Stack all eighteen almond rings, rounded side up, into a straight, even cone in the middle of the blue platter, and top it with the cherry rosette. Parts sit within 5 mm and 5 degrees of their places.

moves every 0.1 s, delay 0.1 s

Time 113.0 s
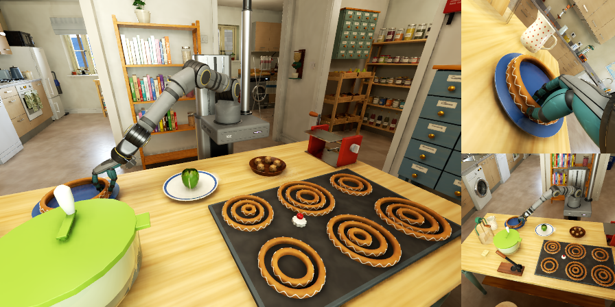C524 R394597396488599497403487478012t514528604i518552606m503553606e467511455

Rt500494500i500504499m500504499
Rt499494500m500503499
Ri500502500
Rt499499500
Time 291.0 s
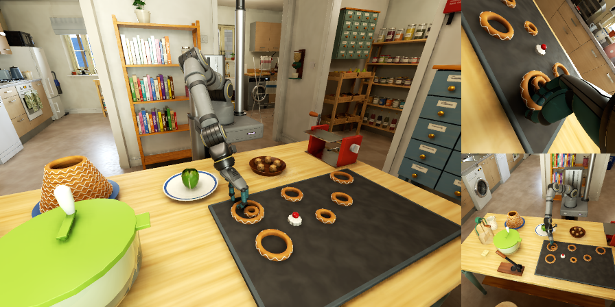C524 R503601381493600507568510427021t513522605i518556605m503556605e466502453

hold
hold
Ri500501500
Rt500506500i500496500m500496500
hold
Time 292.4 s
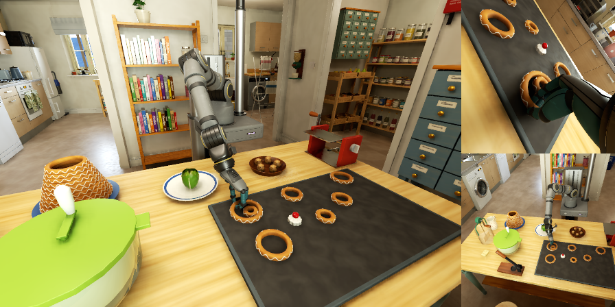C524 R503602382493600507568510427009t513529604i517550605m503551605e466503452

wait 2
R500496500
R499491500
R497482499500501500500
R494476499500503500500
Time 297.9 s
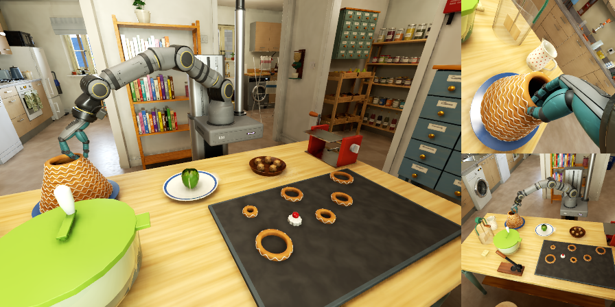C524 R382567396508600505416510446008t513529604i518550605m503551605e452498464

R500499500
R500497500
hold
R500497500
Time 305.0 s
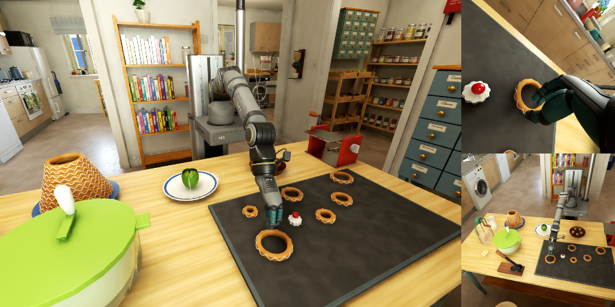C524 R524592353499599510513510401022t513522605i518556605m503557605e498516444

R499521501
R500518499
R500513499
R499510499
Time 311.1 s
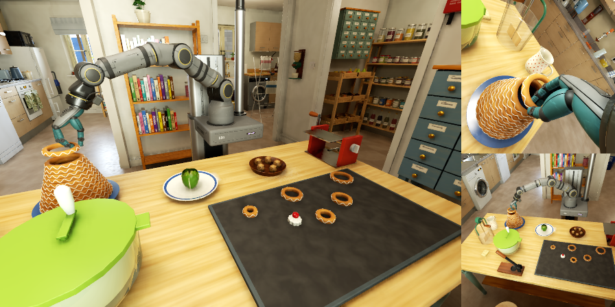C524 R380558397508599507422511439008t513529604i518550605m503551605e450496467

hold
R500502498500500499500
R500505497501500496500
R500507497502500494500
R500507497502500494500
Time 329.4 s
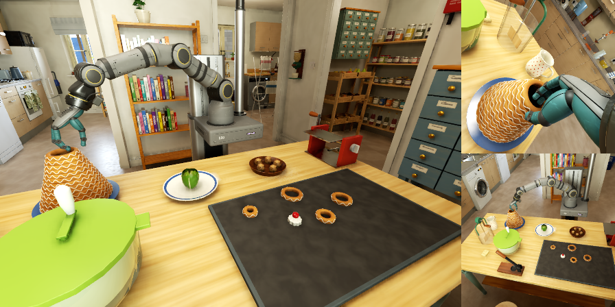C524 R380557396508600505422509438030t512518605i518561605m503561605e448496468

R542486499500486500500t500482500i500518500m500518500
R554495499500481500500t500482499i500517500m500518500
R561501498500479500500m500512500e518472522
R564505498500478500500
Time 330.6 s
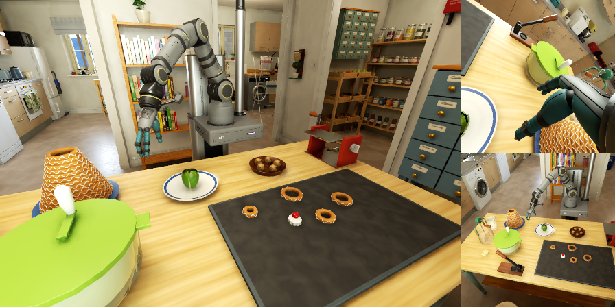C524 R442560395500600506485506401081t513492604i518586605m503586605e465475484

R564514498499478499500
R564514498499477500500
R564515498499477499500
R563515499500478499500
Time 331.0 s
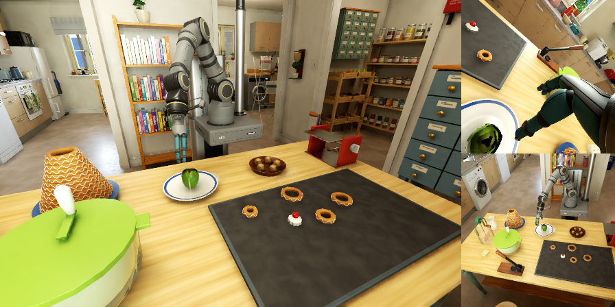C524 R465565395499600505514505401081t513492604i518586605m503586605e466474484

R563516498499478499500
R563516498499478500500
R563517498499478499500
R563517499499478499500
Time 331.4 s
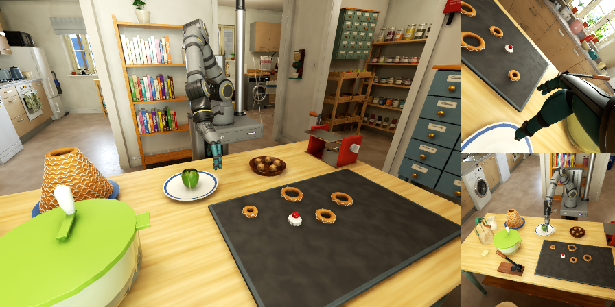C524 R488571395498600503540504409081t513492604i518586605m503586605e466476480

R563517499499478499500
R562518498499478499500
R562519498499478499500
R562519498499478499500
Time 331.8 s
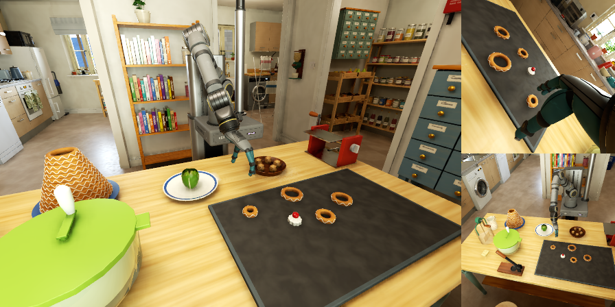C524 R511577395498600502564503423081t513492604i518586605m503586605e467481471

R562519499499478499500
R562520499499479499500
R560521499499479499500
R554521499500481499500
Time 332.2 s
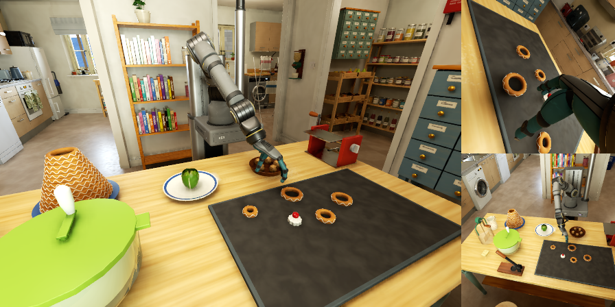C524 R533584395498600501582502443081t513492604i518586605m503586605e472490459

R546519499500484499500
R532516500500489499500
R520512500499493499500
R509507500
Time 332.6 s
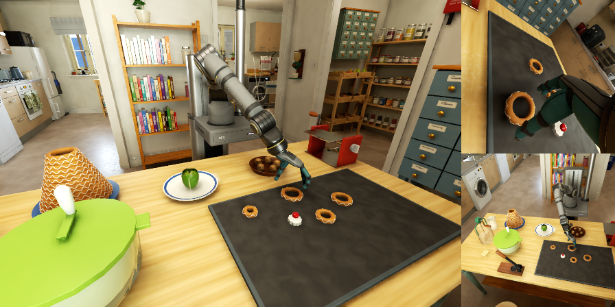C524 R549591395499600501591501460081t513492604i518586605m503586605e479500450

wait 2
R499499500500500500500
hold
R500501499
R499509499500499500500
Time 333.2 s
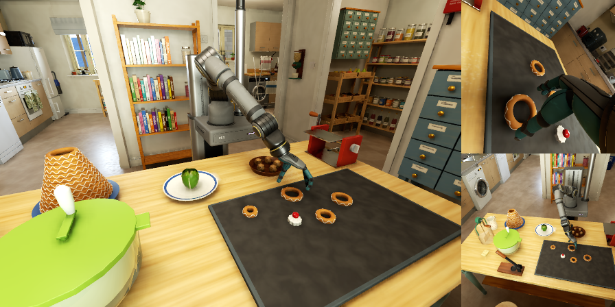C524 R550593395499600500592501461081t513492604i518586605m503586605e480502449

R499517499
R499520499500499499500
R499519500
R499514500
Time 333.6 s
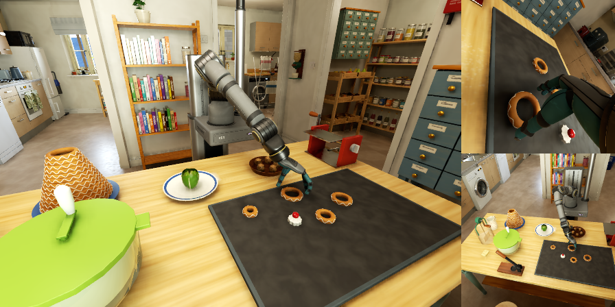C524 R550597394500600500593501462081t513492604i518586605m503586605e480505448

R499511500
R500507500
R500504500
R500502500
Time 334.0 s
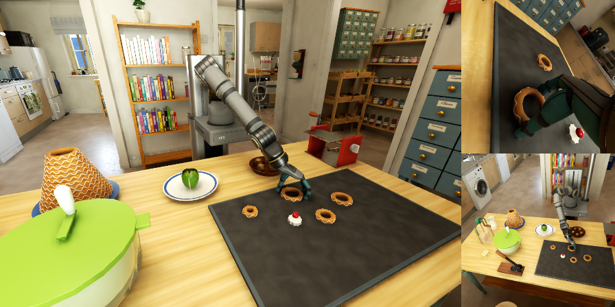C524 R550602394500600500593500462081t513492604i518586605m503586605e480509446

hold
R500501500t500506500i500497500m500495500
hold
Rt500505500i500497500
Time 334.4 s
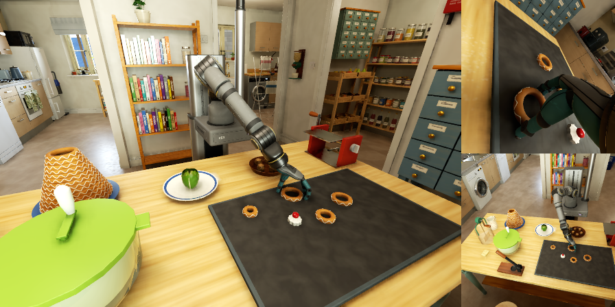C524 R550602394501600500593499462076t513496605i518583606m503585605e480509446

Rt500504500i500496500m500494501
Rt500505500m500494500
Rt500505500i500496499
Rt500501500i500502500m500495500
Rt500499500m500494500
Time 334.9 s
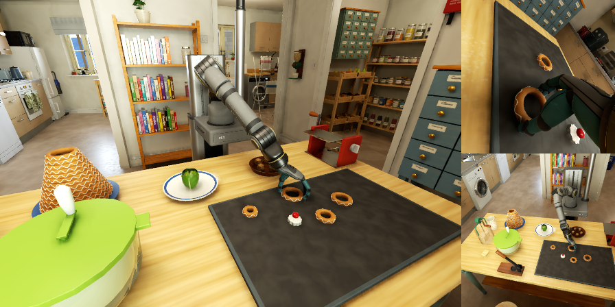C524 R550602394501600500593499462067t513500604i518580605m503580605e480509446

hold
Rt500508501i500494501m500498501
Rt500516501i500489501m500498501
Rt501521499i500487500m500496500
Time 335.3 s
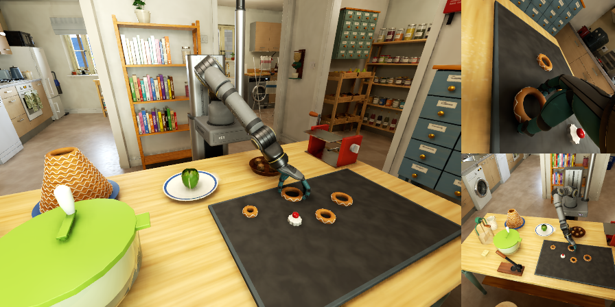C524 R550602394501600500593499462066t513501605i518580606m503579605e480509446

Rt501519499m500494500
hold
hold
hold
R499496500
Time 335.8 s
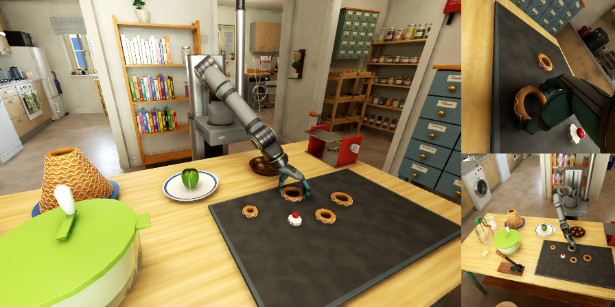C524 R550602394501600500593500462064t513503604i518579605m503579605e480509446

R498490500
R495482500500502501500
R491476500500503501500
R480475500500507500500
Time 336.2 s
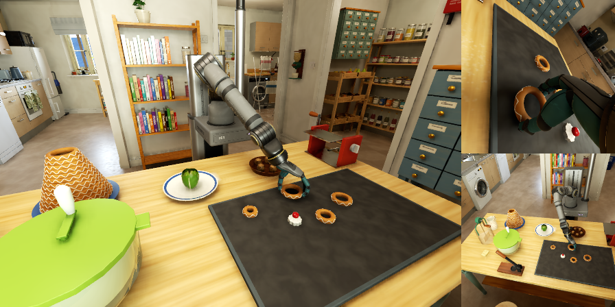C524 R549598394500600500592500461064t513503604i518580605m503579605e480507447

R468476499500511500500
R455477499500515500500
R447477499500518500500
R441478500500520500500
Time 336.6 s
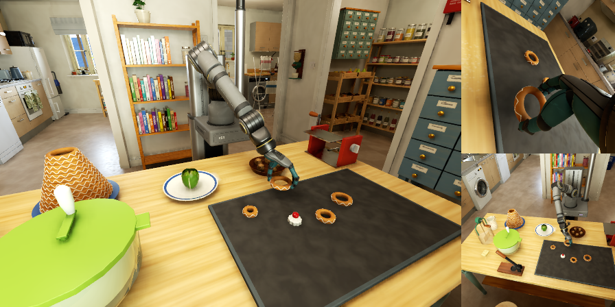C524 R537590394500600500586500449064t513503604i518580605m503579605e474497453

R439478500500521500500
R438479500501521500500
R438479500501521501500
R438479500501521501500
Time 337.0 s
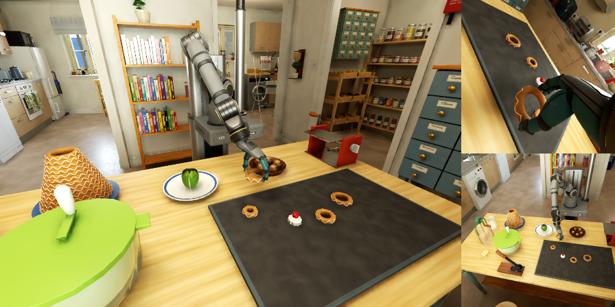C524 R515582394500600500570500428064t513503604i518580605m503579605e466488464

R438480500500521501500
R437480499500521500500
R437481499500521500500
R437481499501521500500
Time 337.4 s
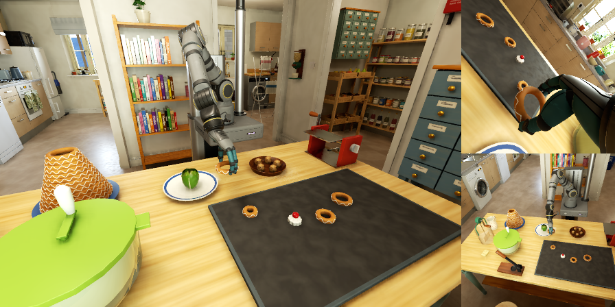C524 R492574393500600500548500412064t513503604i518580605m503579605e462481474

R437482499501521500500
R437482499500521500500
R437482500500522501500
R437483500500522501500
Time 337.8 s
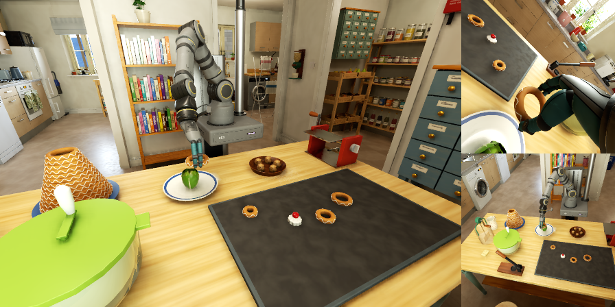C524 R469568393500600500523500403064t513503604i518580605m503579605e461477482

R437483499500522501500
R436484499500521500500
R436484499500521500500t500517500i499488501m501494500
R436485500500522500500e495503498
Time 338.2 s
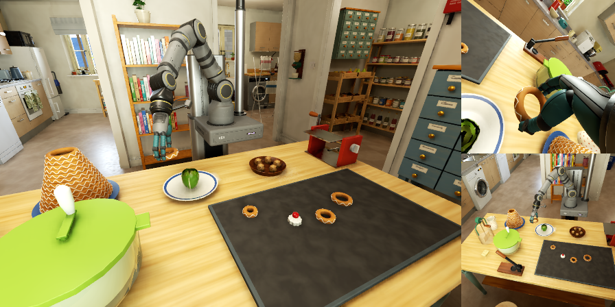C524 R449562393500600500500500400064t513503604i518580605m503579605e462476484

R437485499500522501500e494505495
R436486499500522501500
R436487499501522501500
R436487500500522501500
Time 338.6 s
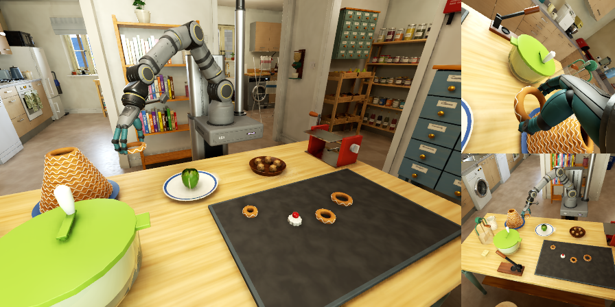C524 R423557392501600500469500405064t513502605i518579605m504579605e460478483

R436487500500522501500
R435489500500522501500
R436492499500522501500
R438496499500521501500
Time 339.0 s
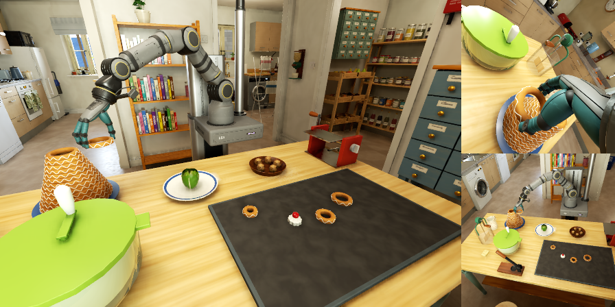C524 R399552392501600501444501417064t513502605i518579605m504579605e456483477

R441499499500520501500
R449503499500518501500
R459505499500515501500
R472506499500510501500
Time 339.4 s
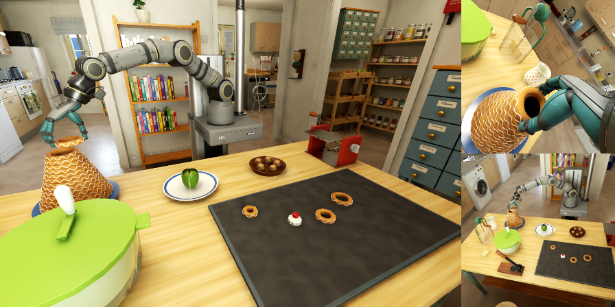C524 R379552392501600501426501433064t513502605i518579605m504579605e449494469

R482506499500506501500
R491504499
hold
hold
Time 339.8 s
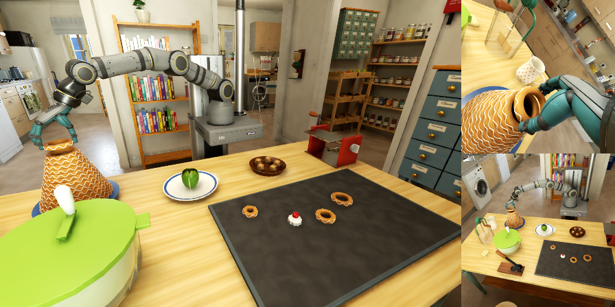C524 R372554392500600501421501439064t513502605i518579605m504579605e446502466

hold
R501502500
R502505500t502518500i499488501
R502508500
R501508500
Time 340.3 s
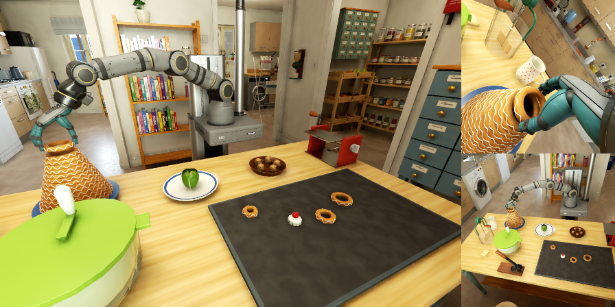C524 R372555392500600501421500439064t513502605i518579605m504579605e446502466

R501507500
R500504500
R501502500
R501501500t500513500i499490501m500496500
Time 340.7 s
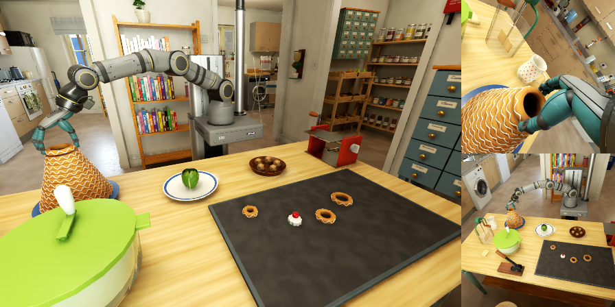C524 R372558392500600501421500439064t514502605i518579606m504579605e446502466

R501501500t500504500i500497500m500499500
Rt500499500i500501500m500501500
Rt500499500m500501500
Rt500499500i500502500m500502500
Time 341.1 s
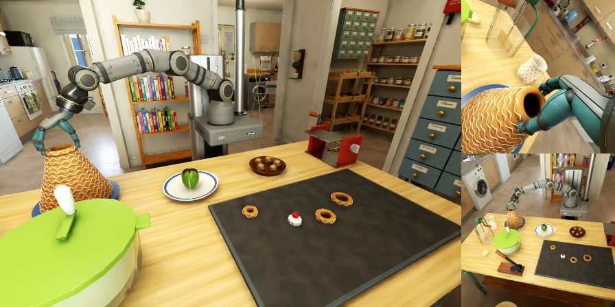C524 R372558392500600501421500439066t514501605i518580605m503580605e446502466

Rt500498500i500502500m500503500
Rt500494500i500505500m500506500
Rt500494500
Ri500502500
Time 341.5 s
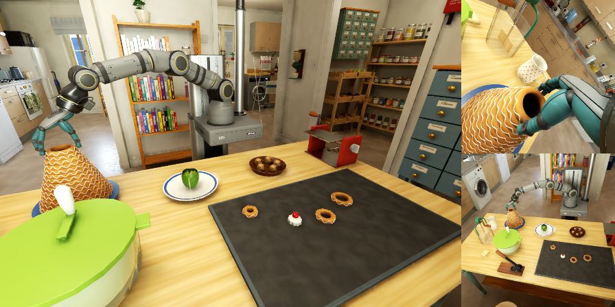C524 R372558392500600501421500439076t513496605i518585605m503584605e446502466

Rt499498500
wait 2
R501495500
R503490499t500502500i500499500m500497500
R508482499499499500500t500504500i500497500m500495500
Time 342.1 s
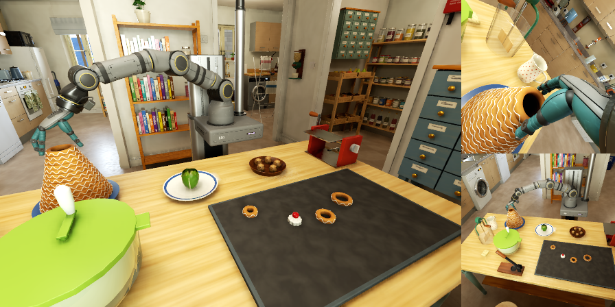C524 R373558392500600501421500439081t513493604i518586605m503586605e446502466

R516479499500498500500i500497500m500496500
R529482499500496500500i500497499
R542489499500493500500t500499500i500499500m500499500
R554496498500491499500t500504501i500496501m500497500
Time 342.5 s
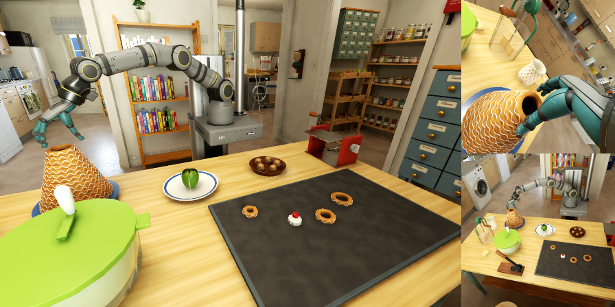C524 R377551392500600501422500437073t513497605i518582605m503582605e449496467

R561501498500490499500t500499499i500500501m500499500
R564505497500490499500i500501500m500500501
R565507497500490500500t500499499i500501499m500501500
R564507498501490500500m500501500
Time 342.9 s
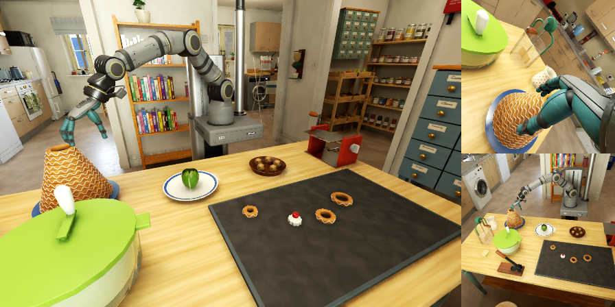C524 R395551391500600500429500429070t513498605i518581606m503580605e460484472

R564508498501490500500
R564508498501489499500
R564509498500489499500
R564509497500490499500
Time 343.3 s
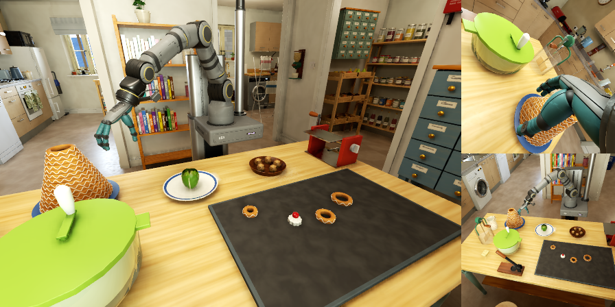C524 R421554391499600500440500420071t513497604i518581605m503582605e469477477

R563509497500490500500
R564509497501490500500
R564510498501490499500
R563511498501490499500
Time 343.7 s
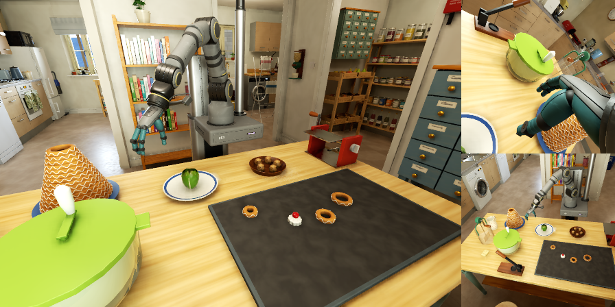C524 R444557390499600500451500413072t513497604i518581605m503582605e478473479

R563511498500489499500e514497502
R563511497500489500500e514499501
R563511498500490500500
R564512497500490500500
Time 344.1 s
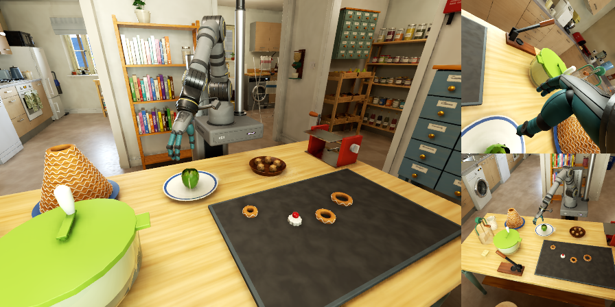C524 R464561390500600500461500408072t513497604i518581605m503582605e483472480

R563512497500490499500
R563513498500490499500
R562513498500490499500
R563513498500490500500
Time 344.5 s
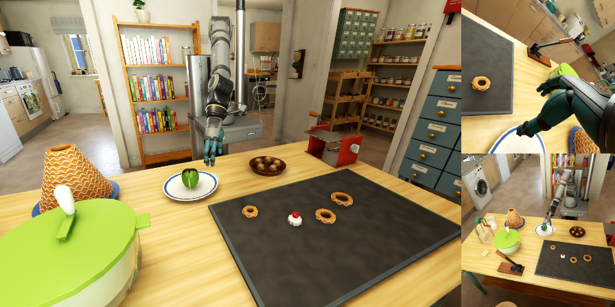C524 R487565389500600500473500404072t513497604i518581605m503582605e490473479

R562514498500490500500
R562514498500490500500
R562514498500489499500
R563514497500489499500
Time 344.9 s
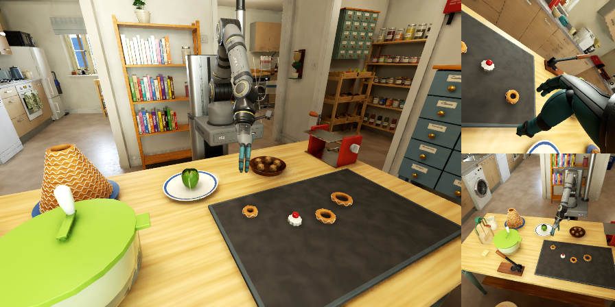C524 R513571389500600500487500401072t513497604i518581605m503582605e499476475

R562514497500490500500
R562514498500490500500
R561515498499490500500
R561515498499490499500e521520486
